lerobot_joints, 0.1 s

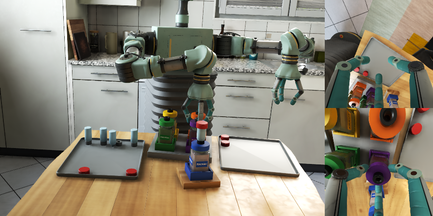R joints 78 15 -74 91 -148 130 156, 488 -33 142, 0 -1 -100, 65 76 0, 51, tips 0 -34 146, 28 16 146, -30 16 146. L joints 92 59 -82 107 -129 124 50, 442 334 209, 0 0 -100, 71 71 0, 49, tips 0 33 147, 28 -16 147, -28 -16 146. Torso joints 328. Base. Camera 1587 -380 525, -94 18 -28, 18 98 4
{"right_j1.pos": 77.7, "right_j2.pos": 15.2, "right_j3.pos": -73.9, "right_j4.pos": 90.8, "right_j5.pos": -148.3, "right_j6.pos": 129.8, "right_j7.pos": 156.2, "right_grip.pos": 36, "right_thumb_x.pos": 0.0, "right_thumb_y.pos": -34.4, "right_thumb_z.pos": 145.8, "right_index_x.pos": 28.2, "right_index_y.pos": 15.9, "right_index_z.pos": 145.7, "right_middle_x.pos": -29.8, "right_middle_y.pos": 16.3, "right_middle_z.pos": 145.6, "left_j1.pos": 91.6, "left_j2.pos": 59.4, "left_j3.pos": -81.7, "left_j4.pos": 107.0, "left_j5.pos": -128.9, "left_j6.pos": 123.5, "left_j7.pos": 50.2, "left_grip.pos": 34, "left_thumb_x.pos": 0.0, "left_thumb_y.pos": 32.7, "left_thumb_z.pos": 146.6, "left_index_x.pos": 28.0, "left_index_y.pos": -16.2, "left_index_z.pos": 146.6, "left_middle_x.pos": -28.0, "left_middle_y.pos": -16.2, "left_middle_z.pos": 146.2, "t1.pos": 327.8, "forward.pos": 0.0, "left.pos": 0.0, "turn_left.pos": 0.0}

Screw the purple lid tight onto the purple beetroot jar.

{"right_j1.pos": 77.9, "right_j2.pos": 15.5, "right_j3.pos": -73.9, "right_j4.pos": 91.6, "right_j5.pos": -148.2, "right_j6.pos": 129.9, "right_j7.pos": 156.1, "right_grip.pos": 27, "right_thumb_x.pos": 0.0, "right_thumb_y.pos": -35.5, "right_thumb_z.pos": 145.8, "right_index_x.pos": 29.2, "right_index_y.pos": 15.9, "right_index_z.pos": 145.7, "right_middle_x.pos": -30.8, "right_middle_y.pos": 16.3, "right_middle_z.pos": 145.6, "left_j1.pos": 91.6, "left_j2.pos": 59.4, "left_j3.pos": -81.7, "left_j4.pos": 107.1, "left_j5.pos": -128.9, "left_j6.pos": 123.6, "left_j7.pos": 50.2, "left_grip.pos": 34, "left_thumb_x.pos": 0.0, "left_thumb_y.pos": 32.8, "left_thumb_z.pos": 146.6, "left_index_x.pos": 28.1, "left_index_y.pos": -16.3, "left_index_z.pos": 146.6, "left_middle_x.pos": -28.6, "left_middle_y.pos": -16.3, "left_middle_z.pos": 146.1, "t1.pos": 327.7, "forward.pos": 0.2, "left.pos": 0.0, "turn_left.pos": 0.0}
